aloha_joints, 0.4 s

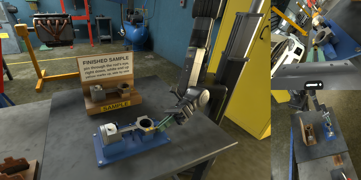R joints -71 56 101 -147 54 29, 311 597 55, 69 66 -29, 38 -68 -63, 12. Torso joints 418. Base. Camera 350 1003 465, 12 -85 -52, -99 -14 1
[-1.239, 0.982, 1.765, -2.564, 0.935, 0.501, 0.11, 0.418, 0.000, 0.000, 0.000]

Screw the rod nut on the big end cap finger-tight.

[-1.308, 0.972, 1.735, -2.284, 0.890, -0.035, 0.25, 0.418, 0.000, 0.000, 0.000]
